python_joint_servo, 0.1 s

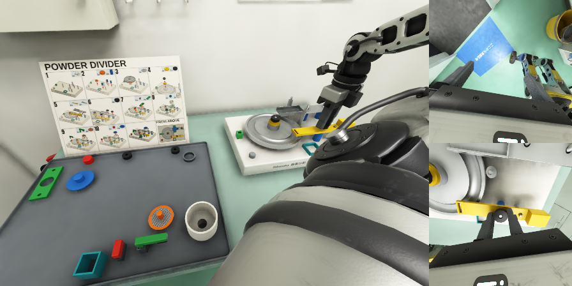R joints 33 135 -73 102 -55 60 160, 139 -612 119, 0 0 -100, -29 -96 0, 29. L joints 73 117 -54 128 -71 101 -165, 215 440 197, 0 0 -100, 0 -100 0, 110. Torso joints 443. Base. Head -47 42. Camera 97 -61 423, 51 -55 -67, -73 -68 0
right.servo_j([0.585, 2.356, -1.267, 1.772, -0.952, 1.040, 2.792])
right.gripper.move(0.029)
left.servo_j([1.267, 2.041, -0.936, 2.228, -1.239, 1.766, -2.877])
left.gripper.move(0.110)
torso.move(0.443)
base.move(0.000, 0.000, 0.000)
head.move(-0.823, 0.732)

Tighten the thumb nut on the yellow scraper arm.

right.servo_j([0.586, 2.357, -1.269, 1.771, -0.952, 1.041, 2.790])
right.gripper.move(0.044)
